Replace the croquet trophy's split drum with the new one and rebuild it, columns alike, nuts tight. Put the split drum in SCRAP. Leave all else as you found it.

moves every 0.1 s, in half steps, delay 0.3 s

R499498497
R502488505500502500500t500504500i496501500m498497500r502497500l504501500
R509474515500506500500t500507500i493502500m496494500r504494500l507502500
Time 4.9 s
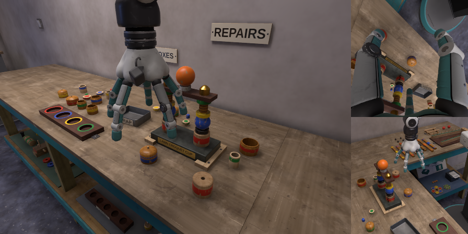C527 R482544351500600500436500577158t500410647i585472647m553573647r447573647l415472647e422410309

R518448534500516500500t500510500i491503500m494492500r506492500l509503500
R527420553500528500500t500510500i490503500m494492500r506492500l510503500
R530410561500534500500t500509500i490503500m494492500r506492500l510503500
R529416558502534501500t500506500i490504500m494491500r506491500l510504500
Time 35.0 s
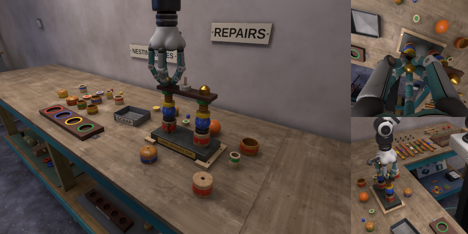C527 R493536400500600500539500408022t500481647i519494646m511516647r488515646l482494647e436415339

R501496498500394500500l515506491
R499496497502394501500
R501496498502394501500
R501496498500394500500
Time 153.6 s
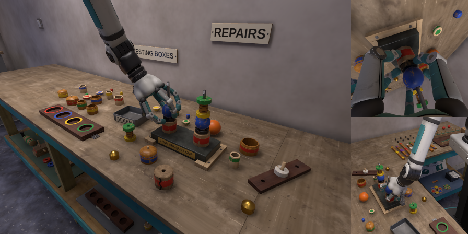C527 R491568400556582487580443481070t500457647i526492644m525535646r474535647l470490645e432429361

Ri508497502
Ri505498501
hold
hold
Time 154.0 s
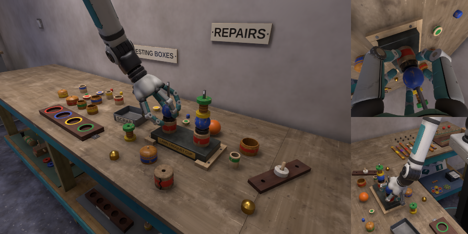C527 R491567400556582487580443481070t500457647i536489646m525535646r474535647l460487646e432429361

R500476496
R502452496501500503500
R504432495504500517500
R505422493506500531500
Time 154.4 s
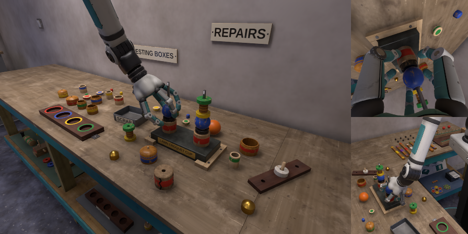C527 R491567400556582487580443481070t500457647i540487647m525535646r474535647l459487646e432429361

R507428494509500539500
R509444495510500541500
R510454498512500544500
R508456497512500544500
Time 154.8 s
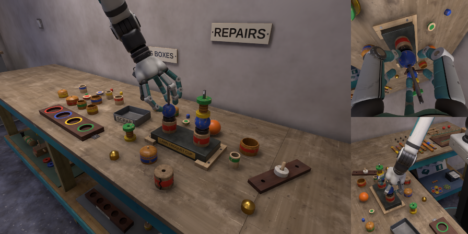C527 R492553400543590490587456479070t500457647i540487647m525535646r474535647l459487646e431420352

R506450496509500539500
R504432495507500529500
R493430497505498519500
R467458497502498510500
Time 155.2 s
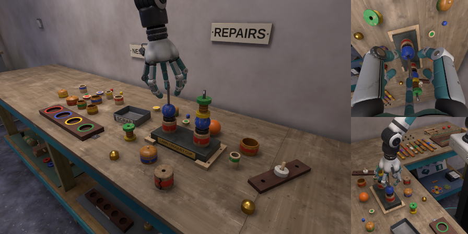C527 R492543400512599497596487477070t500457647i540487647m525535646r474535647l459487646e434415342

R438496497500496504500
R407532499499494502500
R392560499500492500500
R393582500501492498500
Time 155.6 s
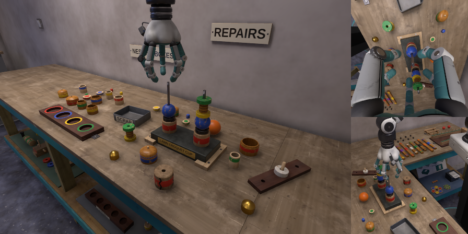C527 R488532400500600500597500478070t500457647i540487647m525535646r474535647l459487646e433412337

R409594498500490500500
R434602498500492500500
R458598497502494501500
R477578497502496501500
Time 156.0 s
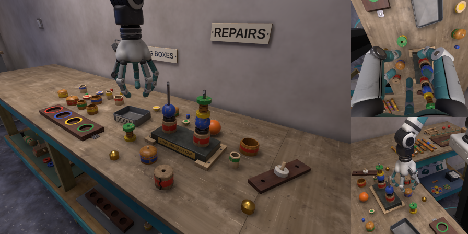C527 R465547400501600500599499484070t500457647i540487647m525535646r474535647l459487646e427411339

R492556494502496501500
R497536497
R499520497
R501510498500500500500
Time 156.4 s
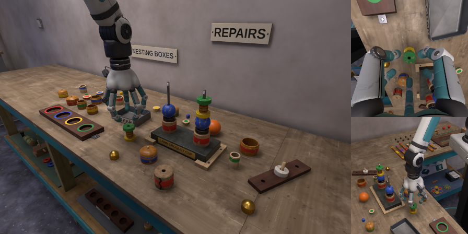C527 R458566400501600500599499488070t500457647i540487647m525535646r474535647l459487646e429418350

hold
hold
hold
R499518497t500503500i497501500m499498501r502497500l502500501
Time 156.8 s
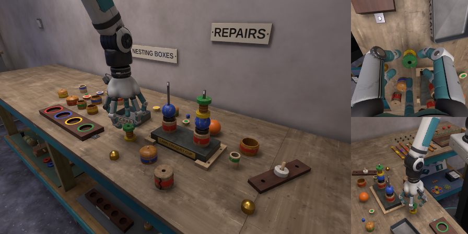C527 R457571400500600500599500489070t500457647i540487647m525535646r474535647l459487646e431421353

R498540499t500506500i495502500m498496501r504495500l504501501
R498554499i495502500m497496500l504501500
R498556499t500506500i495502500m496495500r504495500l505502500
R499550497t500506500i495502500m496495500r504495500l506502500
R499540497t500506500i495502500m497495500r504495500
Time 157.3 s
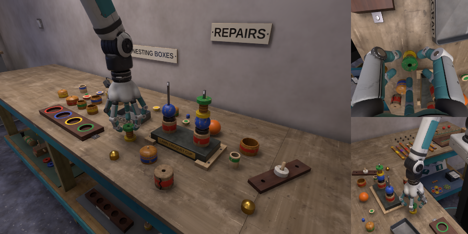C527 R457575400500600500599500489066t500460647i538488647m524534647r476533647l460487647e432424356

R499520497t500506500i495502500m496495500r504495500l505502500
R499504497t500506500i495501500m496495500r504495500l506502500
Rt500505500i495501500m496495500r504495500l506502500
Rt500506500i495501500m496495500r504495500l506502500
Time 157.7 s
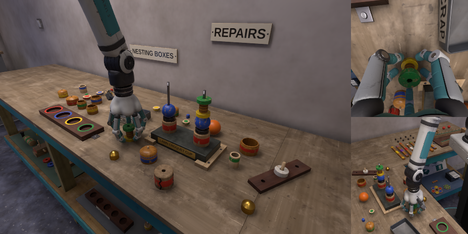C527 R457587401500600500599500489051t500467647i532490647m520528647r480527647l466489647e436432362

Rt500506500i495502500m496495500r504495500l506502500
Rt500500499i495502500m499499499r501499499l506502500
Rt500504499i497501499m497495498r503495498l503501499
Rt500508496i492502496m494491495r507491495l508502496
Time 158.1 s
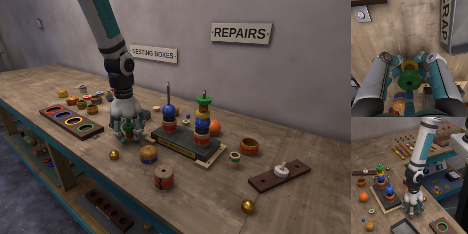C527 R457587400500600500599500489039t500473647i527491647m516523648r484522648l473491647e436432363

Rt500512495i488504493m491487493r510487493l512504493
Rt500512495i486505493m490486492r511486492l514504493
Rt500512495r510486492
hold
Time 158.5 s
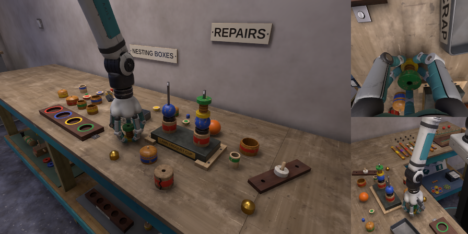C527 R457587401500600500599500489037t500474647i525492647m516522647r485521648l475492647e436432363

hold
R501484498
R501464498
R502434496500502500500
R506410496500506500500
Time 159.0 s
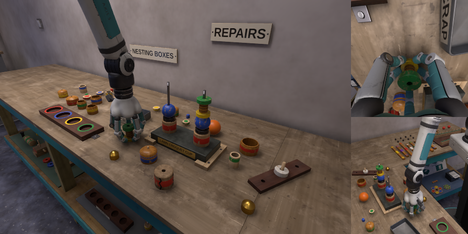C527 R457587400500600500599500489036t500475647i524492646m516522647r485521647l475492647e436432363

R517394496500508500500
R528386497500510500500
R543388497499512502500
R555394498499512502500
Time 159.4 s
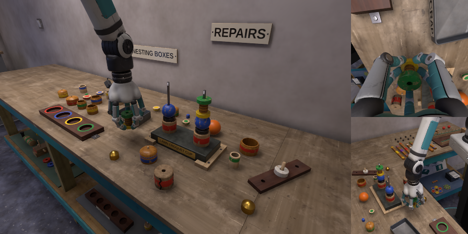C527 R458572400500600500599500486036t500475647i524492646m516522647r485521647l475492647e432424356

R566402498500512500500
R575410497500512500500
R582422496500510500500
R583434494498508499500
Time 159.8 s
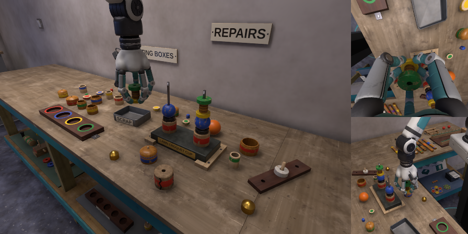C527 R468548400500600500597500478036t500475647i524492646m516522647r485521647l475492647e428413342

R571454496498506499500i487505494m489487493
R556474496500504500500
R534496497501504498500
R517508496
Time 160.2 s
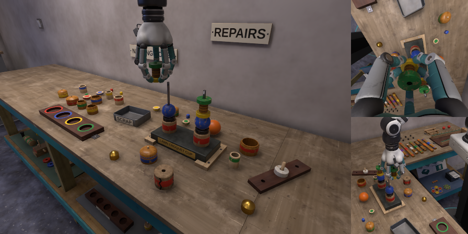C527 R486532400500600500596500471036t500475647i524492646m516522647r485521647l475492647e431411336

R506508496
R502504496
hold
R499500497
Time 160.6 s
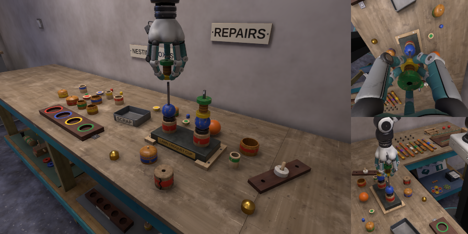C527 R493532400500600500595500469036t500475647i524492646m515522647r485521647l475492647e434413337

hold
hold
R501506498
R501514498
R500520496
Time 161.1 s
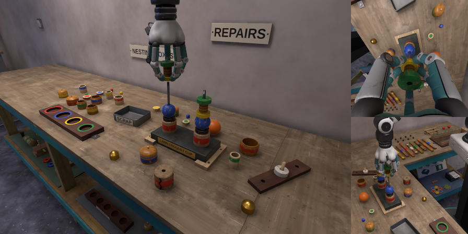C527 R493532400501600500595500469036t500475647i524492646m515522647r485521647l475492647e434413337

R500522496
R499524497
R499524497
R499524497
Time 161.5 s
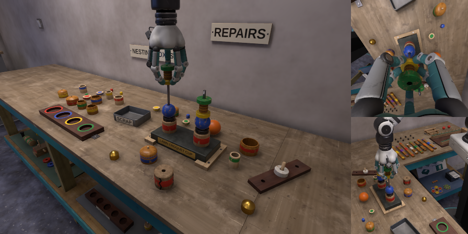C527 R493536400500600500595500469036t500475647i524492646m515522647r485521647l475492647e435414338

R501524498
R499524497
R499524497
R499534497r511487492
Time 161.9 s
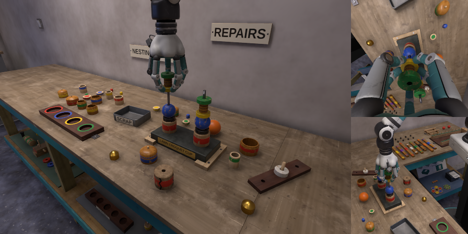C527 R493542400501600500595500469036t500475647i524492646m515522647r484521647l475492647e437416341

R499542497
R501538498
R499526497
R499512497
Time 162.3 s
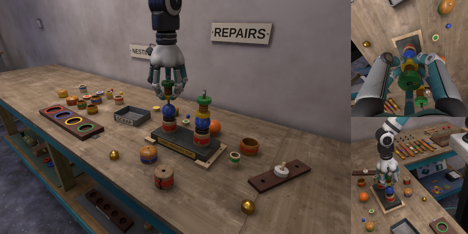C527 R493549400500600500595500469036t500475647i524492646m515522647r485521647l475492647e440419343

hold
hold
Rt500506498i494502498m495493497r506493497l507502497
R499500497500498500500t500499500i499500500m500499500r500499500l501500500
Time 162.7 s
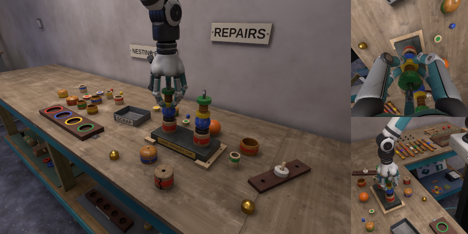C527 R493554400501600500595499469036t500475647i524492646m515522647r485521647l475492647e442421345

Ri501500500m500501500r500501500l499500500
R499500497500500500500m500501500r500501500
Rt500499499i501500499m500501499r500500499l499500499
Rt500499500r500500499
Rt500494500i505498500m503503499r497504499l495498500
R501494498t500493500i507497500m505506499r495506499l493497500
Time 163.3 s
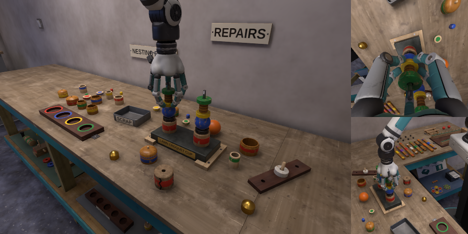C527 R493554400501600500595499469040t500473647i526492647m516524648r483523648l473492647e442421345

R501476498m504504499r496505499l495498500
R500452496i503499500m502502500r498502500
R500420496
R502398496m500499500
R508398492499502502500
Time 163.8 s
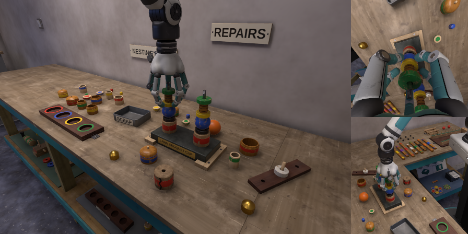C527 R493552400501600500595499469052t500466647i532490646m520528646r480528647l468490646e441421345

R522414483499504502500r501500500
R554442465500504500500
R585468445500504500500
R606492430499506502500
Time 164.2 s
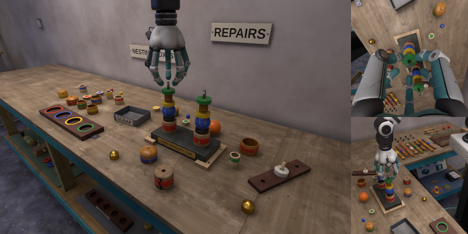C527 R493533400501600500595499469053t500466647i532489646m520528646r479528647l467490646e435414338

R615510425500508500500
R615524425500508500500
R612530426500508500500
R610538427501510498500
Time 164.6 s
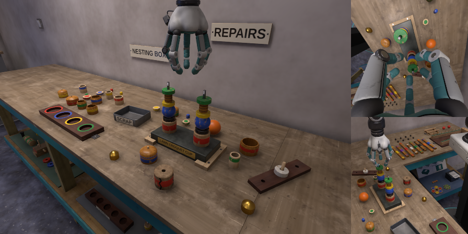C527 R510525389500600500594500465053t500466647i532489646m520528646r480528647l467490646e440414333

R610544427499510497500
R606552430499510497500
R603562433501510498500
R597574437501508498500
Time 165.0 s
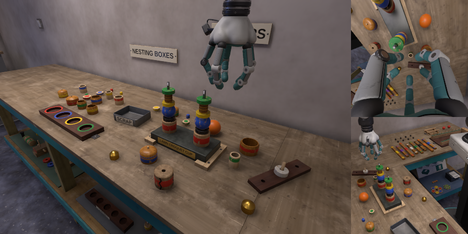C527 R535532374499600500591501459053t500466647i532489646m520528646r480528647l467490646e455423331

R588584442498508499500
R567592455499506497500
R547596468501504498500
R524582484501504498500
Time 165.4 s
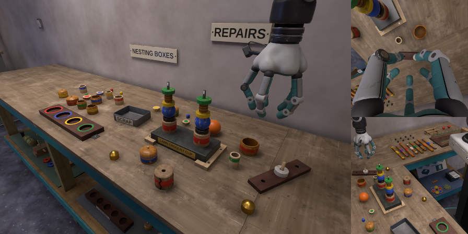C527 R558545359499600500588501453053t500466647i532489646m520528646r480528647l467490646e472439328

R509564493
R500540500
R497526501
R497512501
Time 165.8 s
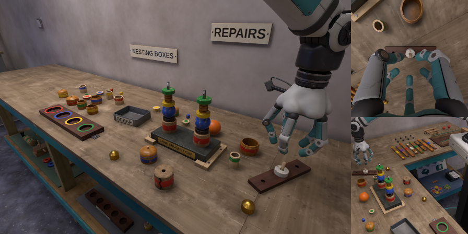C527 R569565352499600500586501449053t500466647i532489646m520528646r480528647l467490646e482458326

R498504499
hold
R498498499500502500500
hold
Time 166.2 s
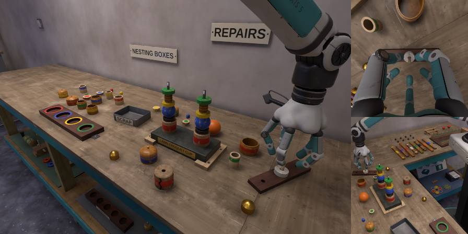C527 R570572352499600500586501449053t500466647i532489646m520528646r480528647l467490646e483462326

hold
hold
hold
R497498501
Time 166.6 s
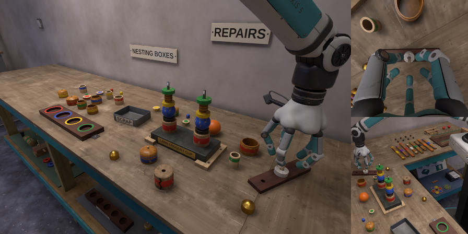C527 R570572352499600500586501448053t500466647i532489646m520528646r480528647l467490646e483462326

R497498503
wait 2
R496496498
hold
R498498499t500504500i497501500m498498500r502497500l503501500
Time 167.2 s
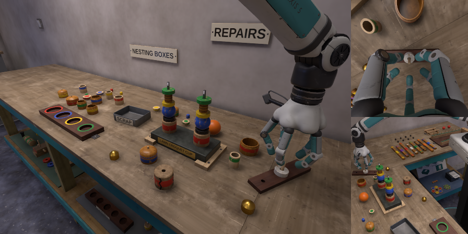C527 R570572352499600500586501448053t500466647i532489646m520528646r480528647l467490646e483462326

R498502499t500506500i496501500m497497500r503495500l504501500
R498504499m497497500l504501500
R498508499t500506500i496501500m497497500r503495500l505501500
R496512498t500506500i496501500m498496500r503495500l505501500
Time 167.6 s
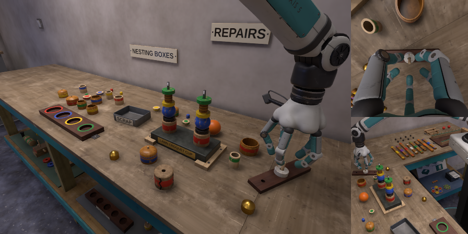C527 R570572352499600500586501448050t500468647i531490646m520527646r481527647l469490646e483462326

R496516498t500506500i496501500m498496500r503495500
R496518498t500506500i496502500m498496500r503495500l505502500
R498516499t500506500i496502500m497496500r504495500l505502500
R498514499t500506500i496502500r504495500l505502500
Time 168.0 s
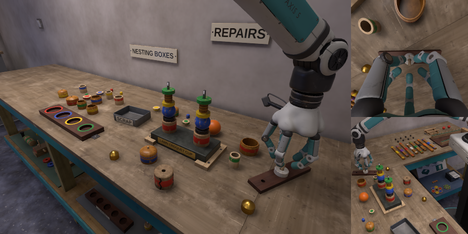C527 R569575352499600500586501448037t500475647i527491646m517523646r484521647l474491647e484463327

R498512499t500506500i496501500m497496500r504495500l505502500
R496510498t500506499i496501500m497496500r504495499l505502500
R496506498t500506499i495501500m497496500r504495499l505502500
R498502499t500505500i495501500m497496500r504495500l505501500
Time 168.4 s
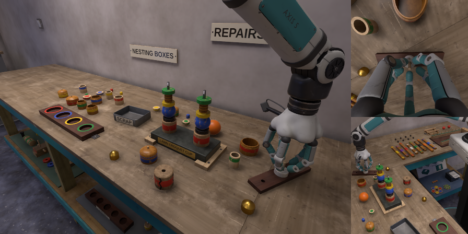C527 R569579352499600500586501448024t500482647i522493646m514519646r488516647l479493647e484465327

Rt500504500i495502500m497496500r503496500l505501500
Rt500505500i495502500m497496500r503496500l505502500
Rt500505500i495502500m497496500r504495500l506502500
Rt500500499i495502500m497496500r501499499l506502499
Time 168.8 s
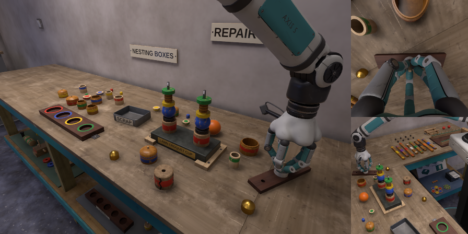C527 R569580352499600500586501448012t500489647i517494647m511514647r493510647l485495647e485467327

Rt500499499i494502500m496496500l507502499
Ri494502499m496495499l509503501
Ri493502500m499499499
Ri493502501m498497499r501498499l509503499
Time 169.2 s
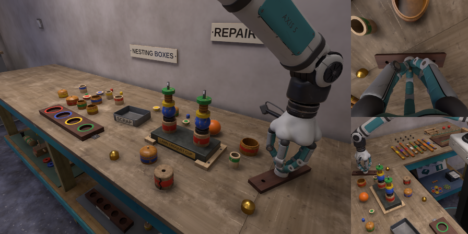C527 R569580352499600500586501448007t500490647i513496647m508511647r494509648l488496648e485467327

Rt500506497i491503494m495493495r504493496l511503491
Rt500510495i486504489m491488492r508488492l517505487
hold
Rl515504489
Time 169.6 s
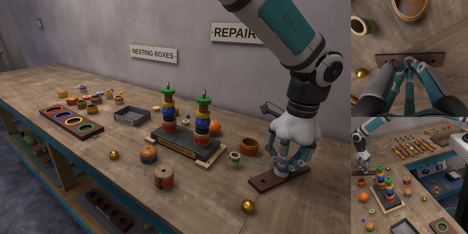C527 R569580352499600500586501448007t500489647i510497651m507510648r494509647l491498651e485467327

R498488499t500507496i489505493m493490493r506491494l514504491
R498470499501502498500l514505491
R496438500501508498500
R495402502500516500500
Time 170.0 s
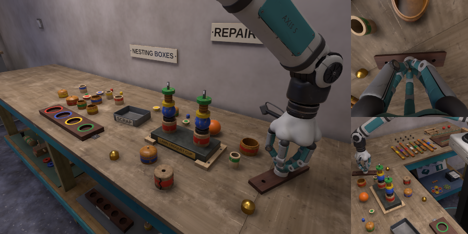C527 R569580352499600500586501448003t500491646i509496647m506508647r495508646l492497649e485467327

R489376504500524500500t500508495i488505492m492489492r507489493l514506491
R481366509500530500500t500510494i486506491m491487491r508488492l516506490
R466366518499536502500t500511493i485506490m490486489r509487490l517507488
R448372530499542502500
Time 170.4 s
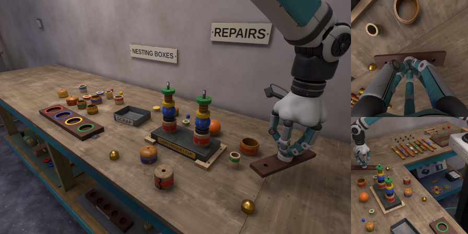C527 R569564352500600500581500441003t500491646i510496648m506508647r495508646l492497649e482458326

R430386542499546502500l517507489
R413404552500548500500r508486490l516507489
R399424559500550500500
R390442564499550502500
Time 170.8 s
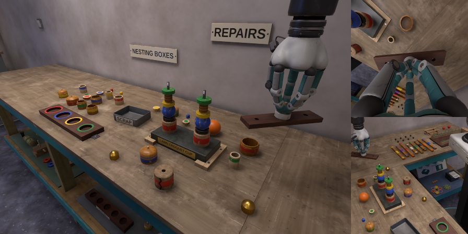C527 R560537357500600500561500420002t500491646i510496647m506508647r495508646l492498648e472439326

R384460568499546502500
R380476571501542503500i486507491
R384488568502536501500l515507490
R391500562500530500500
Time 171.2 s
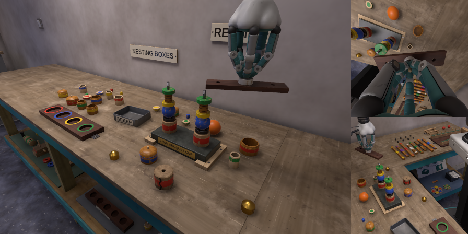C527 R538522371500600500528500404002t500491646i509496647m506508647r495508646l492498648e455422328

R408510552499524502500
R431516538501518503500
R457518523502512501500
R476516509502506501500
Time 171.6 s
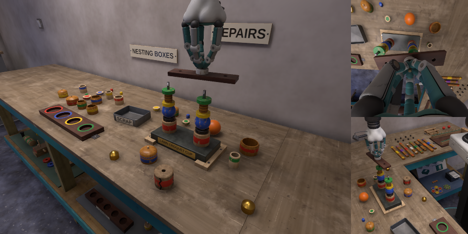C527 R514520385501600500503500400002t500491646i510497647m506508647r495508646l492497648e441413330

R490512502t500511493i487507491m490485489
R496508498499502502500
hold
hold
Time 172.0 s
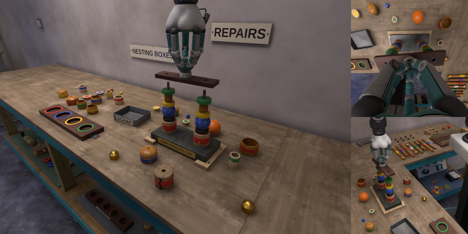C527 R505524390500600500495500400002t500491646i510497647m506508647r495508646l492498648e437412332

Rt500512493i488507492r508485489l514507491
hold
hold
hold
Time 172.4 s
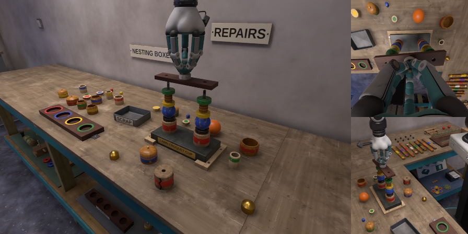C527 R505525390500600500494500400002t500491646i510497647m506508647r495508646l492498648e437413333

hold
R502498496
hold
hold
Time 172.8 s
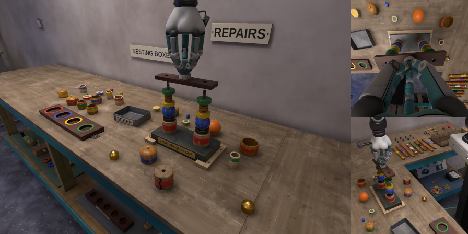C527 R505525390500600500494500400002t500491646i510497647m506508647r495507646l492498648e437413333

R500498496
hold
R499500497
R500506496501506498500
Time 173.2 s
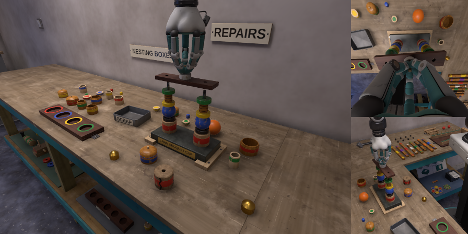C527 R505525390500600500494500400002t500491646i510497647m506508647r495507646l492497648e438413333

R502516494500512500500t500513492m489485488r508484488l513508491
R502522496
R501526498
R499526497
R500522496
